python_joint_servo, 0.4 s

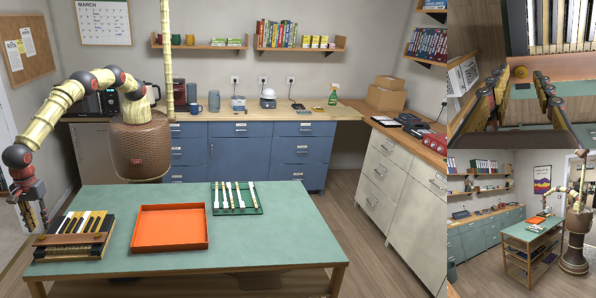R joints 18 60 16 42 0 62 164, 804 -243 136, -1 0 -100, 4 100 0, 36. Torso joints 399. Base. Camera 1715 334 853, -90 10 -42, 10 99 2
arm.servo_j([0.306, 1.049, 0.275, 0.733, 0.003, 1.090, 2.870])
arm.gripper.move(0.036)
torso.move(0.399)
base.move(0.000, 0.000, 0.000)

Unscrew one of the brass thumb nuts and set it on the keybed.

arm.servo_j([0.307, 1.081, 0.266, 0.710, 0.003, 1.092, 2.877])
